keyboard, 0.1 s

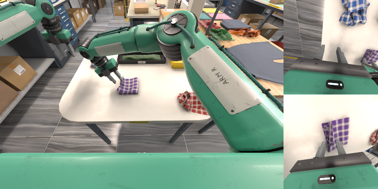R -140 428 438, 43 90 -1, 90 -43 6, 37. L -412 327 541, 0 100 0, 100 0 0, 41. Base. Head 0 52. Camera 488, 0 79 61, 100 0 0

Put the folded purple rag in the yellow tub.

R> d1 r7 j2 z3
